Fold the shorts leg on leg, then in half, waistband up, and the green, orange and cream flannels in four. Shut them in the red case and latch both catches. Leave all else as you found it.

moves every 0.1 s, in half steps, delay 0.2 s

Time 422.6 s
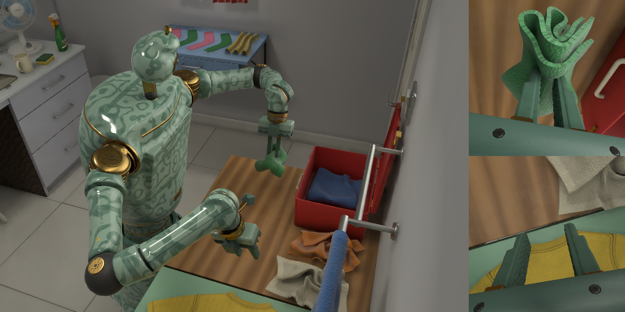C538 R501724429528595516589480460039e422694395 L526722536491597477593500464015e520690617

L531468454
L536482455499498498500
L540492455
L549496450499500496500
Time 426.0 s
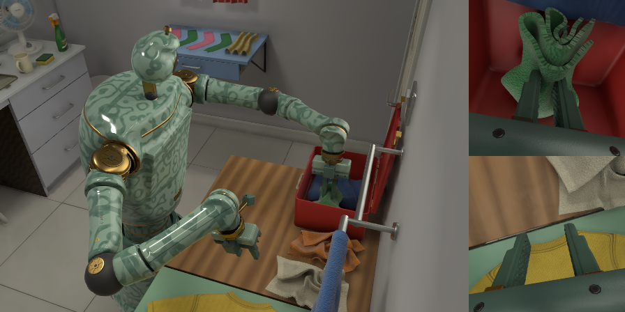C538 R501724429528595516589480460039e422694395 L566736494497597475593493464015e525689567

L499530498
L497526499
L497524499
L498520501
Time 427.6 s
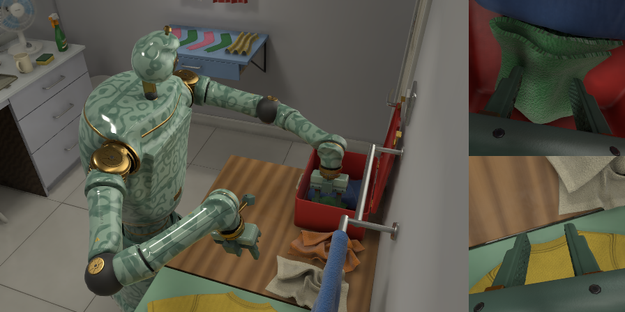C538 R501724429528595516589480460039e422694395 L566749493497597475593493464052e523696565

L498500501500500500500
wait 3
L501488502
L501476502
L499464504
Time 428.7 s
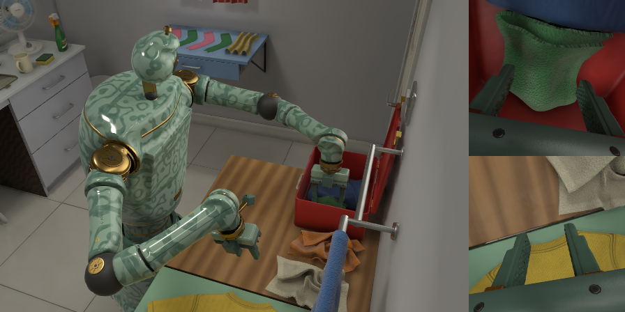C538 R501724429528595516589480460039e422694395 L566742494498597475593493464070e524693566

L503458528494500502500
L506456542493500504500
L506456551493500504495
L506460555492500503500
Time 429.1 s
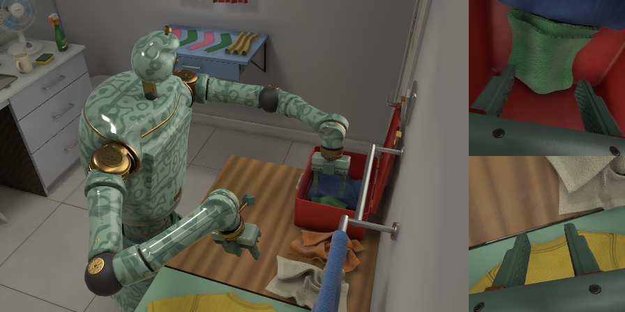C538 R501724429528595516589480460039e422694395 L566732498498596473593492464067e526688572

L505464553494500502500
L504472543495500504500
L503482528495500504500
L500492513
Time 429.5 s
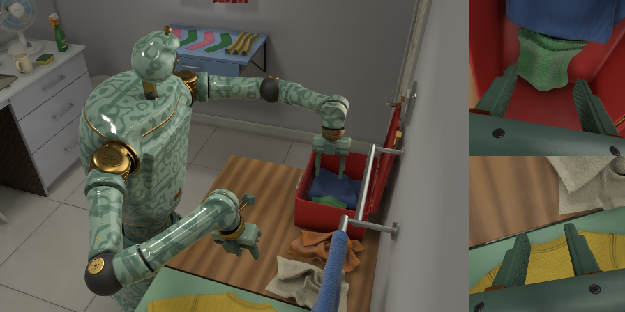C538 R501724429528595516589480460039e422694395 L568723509496595468593492465062e527686584

L499498504500500500497
hold
hold
hold
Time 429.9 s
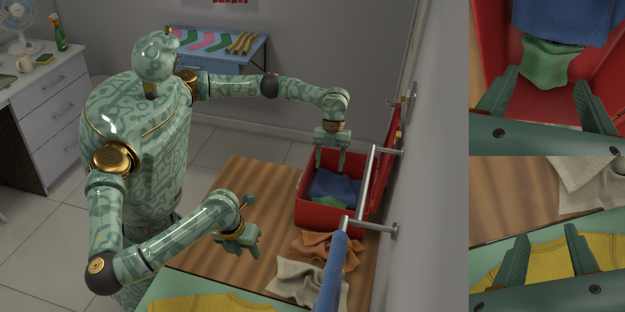C538 R501724429528595516589480460039e422694395 L568721513494594466593493465059e527685588

hold
L496504489502500499500
L496512476504500501500
L494522464506500500500
L493532452506500500500
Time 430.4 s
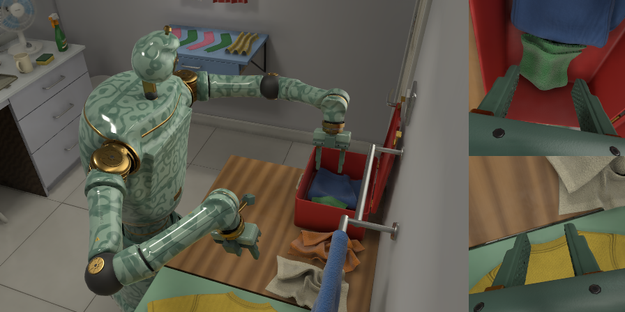C538 R501724429528595516589480460039e422694395 L568722512494594467593493465059e527685587

L493538446508500499500
L493540446508500497500
L492540456508500497500
L494540468508500499500
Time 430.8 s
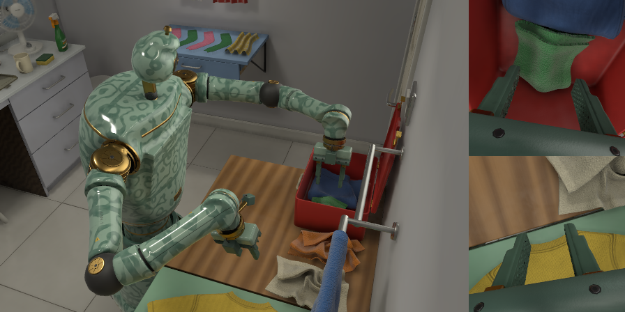C538 R501724429528595516589480460039e422694395 L567730501494596472593496464059e526686575

L496538482
L497540492500500500497
L499544496500500500500
L499544496
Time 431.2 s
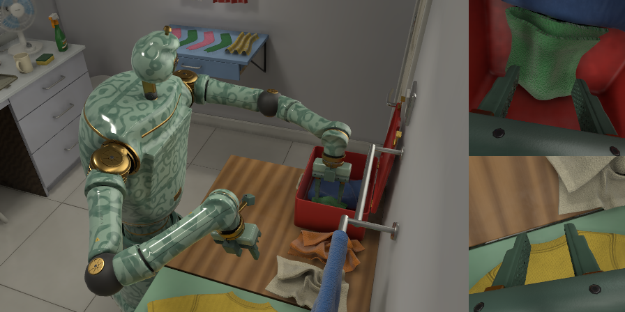C538 R501724429528595516589480460039e422694395 L566739494494597477593497464058e524689565

L497540497
L497536499500500500500
L497528499501500502500
L499516498
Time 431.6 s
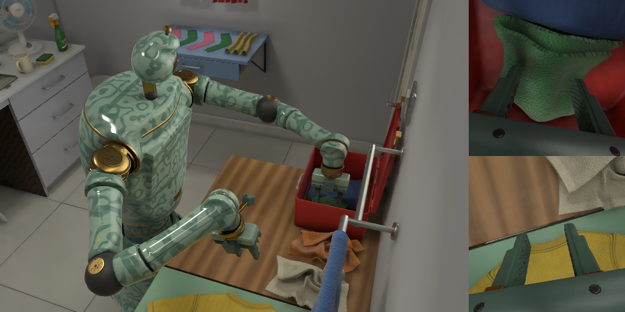C538 R501724429528595516589480460039e422694395 L566749494494597477593497464056e523694563

L500508500
hold
hold
L498500501500500500491
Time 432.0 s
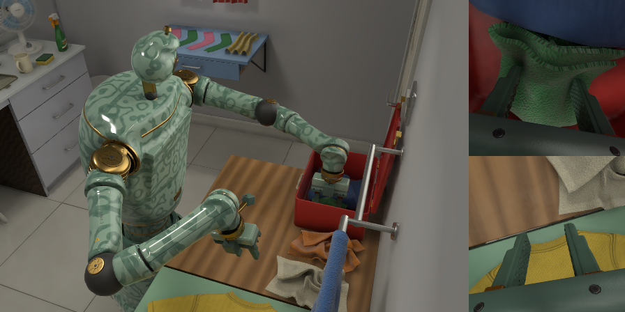C538 R501724429528595516589480460039e422694395 L566752493493597477593498464056e522696561

hold
hold
hold
L500500500500500500491
hold
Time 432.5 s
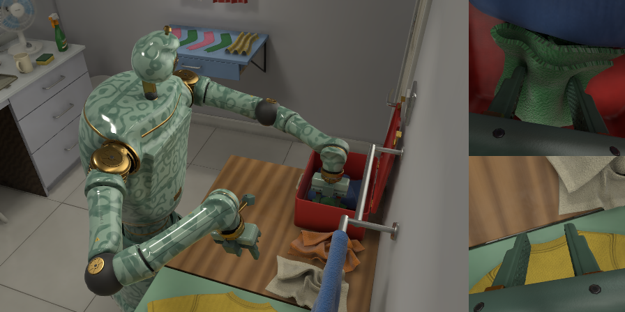C538 R501724429528595516589480460039e422694395 L566752493493597477593498464048e522696561

L498502501
L499502503500500500490
hold
hold
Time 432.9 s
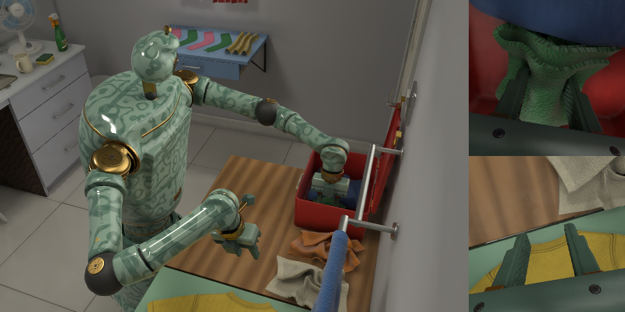C538 R501724429528595516589480460039e422694395 L566752493493597477593498464031e522696561

L498502501500500500491
hold
hold
L498502501500500500490
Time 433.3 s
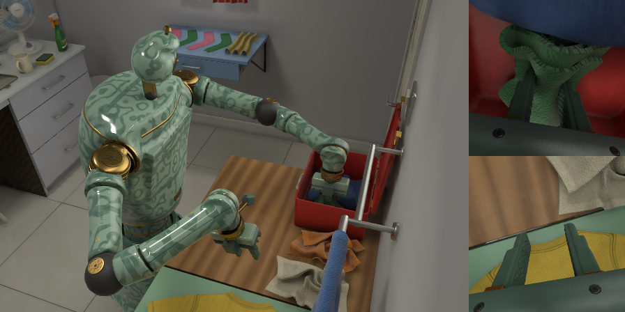C538 R501724429528595516589480460039e422694395 L566752493493597477593498464025e522696561

hold
hold
L500502500501498502490
L500502500501498502490
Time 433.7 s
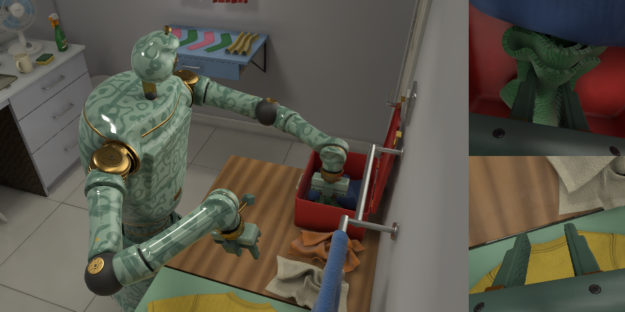C538 R501724429528595516589480460039e422694395 L566752493494597477593497464021e522696562

L499502503500500500490
L499502503
L498502501500500500490
hold
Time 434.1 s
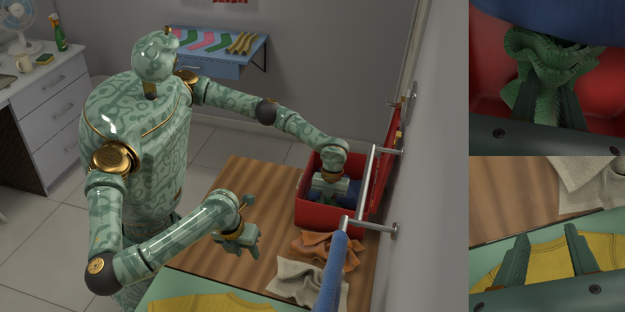C538 R501724429528595516589480460039e422694395 L566752493493597477593498464019e522696561

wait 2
L501494502
L499482503
L499464503
L499448503
L499436504499500498500
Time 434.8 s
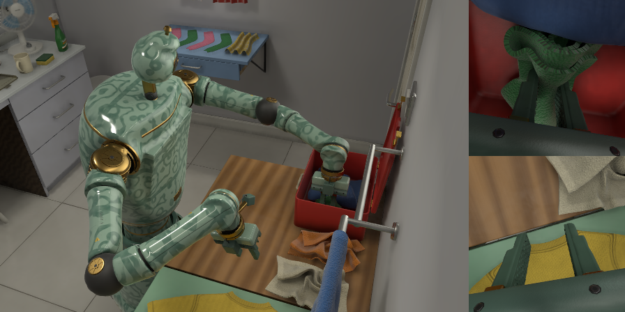C538 R501724429528595516589480460039e422694395 L566750493493597477593498464019e522695562

L498432507
L498432507
L498432507
L493428511
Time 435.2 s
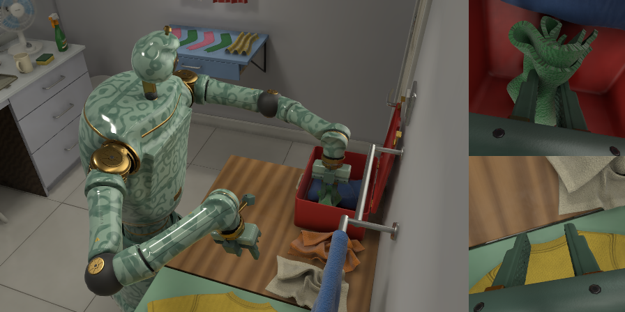C538 R501724429528595516589480460039e422694395 L565737494494597476593497464019e524689565

L489426518501500502500
L482424529e506468530
L476424535501500504500
L471438541
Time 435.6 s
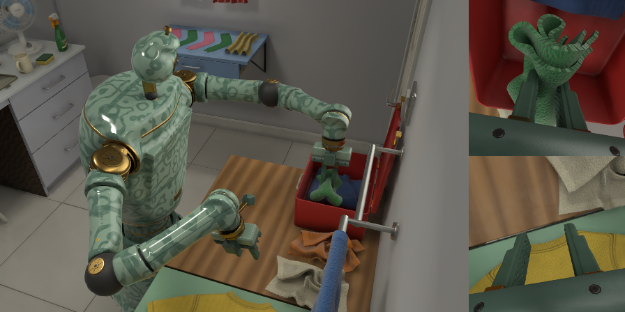C538 R501724429528595516589480460039e422694395 L564722497494597477593497464019e525680568

L469456546501500504500
L463480554
L455498561
L447508570
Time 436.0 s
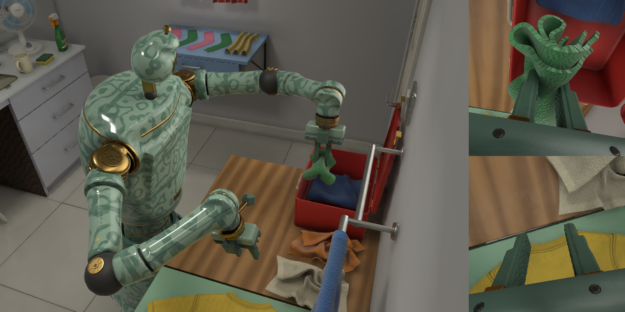C538 R501724429528595516589480460039e421694395 L558708506493597477593499464019e527674579

L441510576
L438514579
L439518577
L445520569
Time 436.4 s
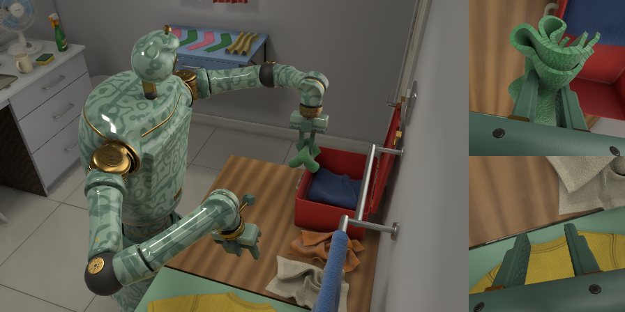C538 R501724429528595516589480460039e421694395 L547709521493597477593498464019e526678598

L452522558
L460534545
L466548537
L469562533
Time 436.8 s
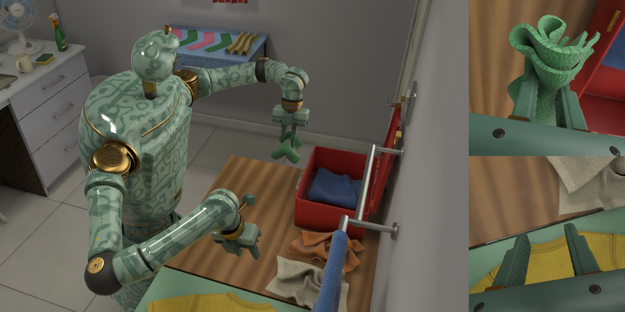C538 R501724429528595516589480460039e421694395 L535713536493597477593499464019e521683615

L470574531
L473580528
L478580522
L484568516
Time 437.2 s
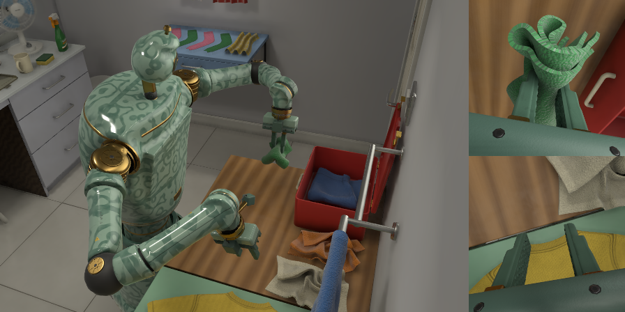C538 R501724429528595516589480460039e421694395 L529727544492597478593499464019e516690625

L488556508
L490542495
L490530482
L487522468
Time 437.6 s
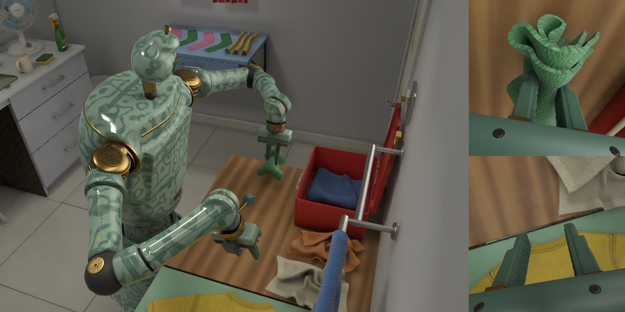C538 R501724429528595516589480460039e421694395 L525743547492597478593499464019e511697629

L483520461
L482516459
L485514461
L487512468
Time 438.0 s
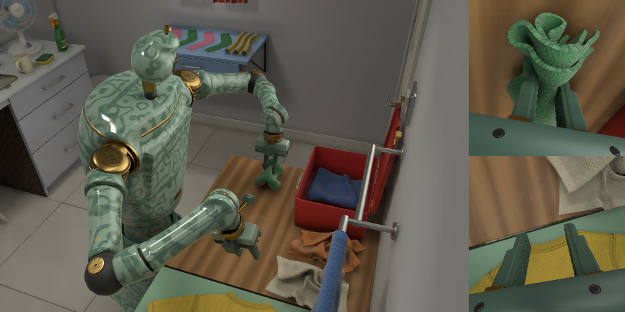C538 R501724429528595516589480460039e421694395 L523749541492597478593500464019e513701624

L487508475
L489508478
L492508482
L493506485
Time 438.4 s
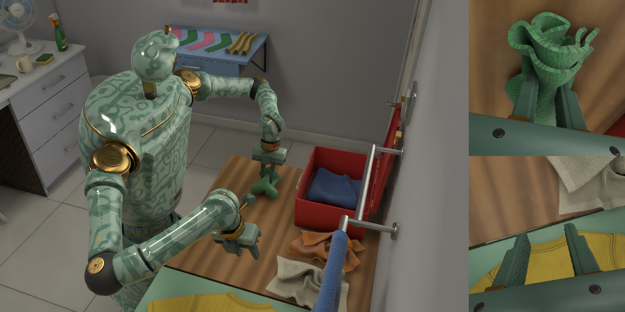C538 R501724429528595516589480460039e421694395 L520752533492597478593499464019e516704618

L494504489
hold
hold
hold
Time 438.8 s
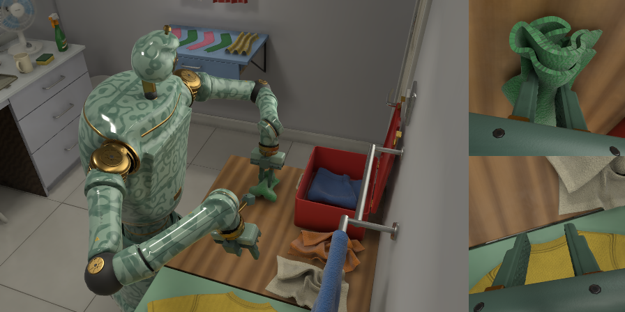C538 R501724429528595516589480460039e421694395 L518753530492597478593499464019e517706614

hold
L500504500499500503504
L500506500499500503510
L498506501500500500506
L498504501500500500503
hold
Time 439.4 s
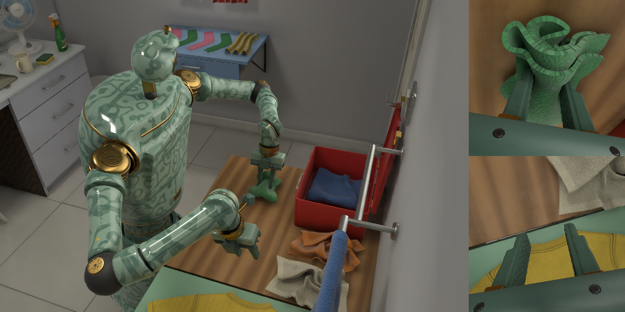C538 R501724429528595516589480460039e421694395 L518753530491597477593500464029e517706614

L501504502
hold
L501502502500500500506
hold
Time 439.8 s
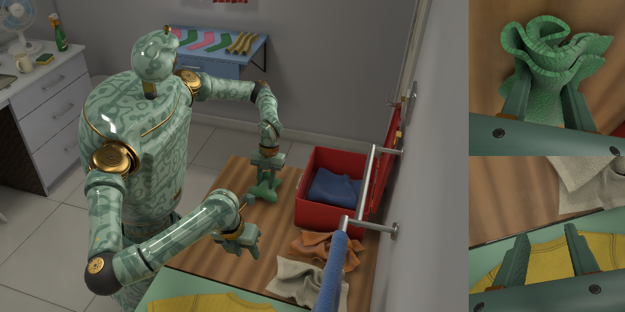C538 R501724429528595516589480460039e421694395 L518754530491597477593500464032e517706615

L501504502500500500507
hold
L501502502500500500506
hold
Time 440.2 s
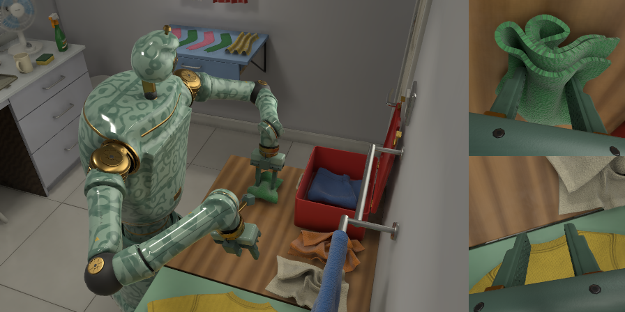C538 R501724429528595516589480460039e421694395 L518754530491597477593500464045e517707615

L500502500502500499506
hold
L501502502500500500507
hold
